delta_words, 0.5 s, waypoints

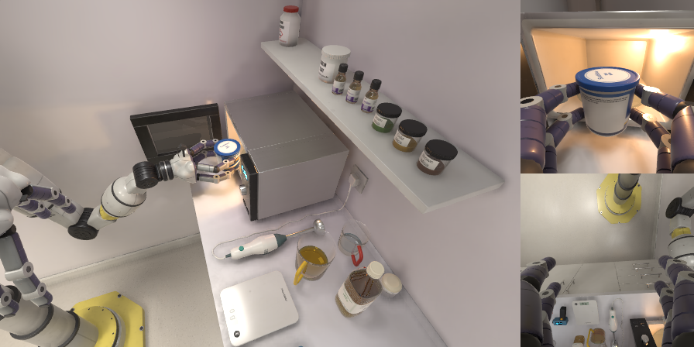R -490 533 275, 0 100 0, -29 0 96, 202, tips 29 -117 235, 29 116 235, -29 116 235, -29 -116 235. L -147 756 838, 90 10 43, 43 0 -90, 98, tips 29 62 234, 29 -62 235, -29 -58 234, -29 59 234. Camera 842, 1 71 70, 100 -1 0

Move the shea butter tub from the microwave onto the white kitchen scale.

R right 0 tipaway 0i500500500m500500500r500500500 L left 42 up 7 near 106 cw 6 close 15t500468494i500546489m500545488r500454488
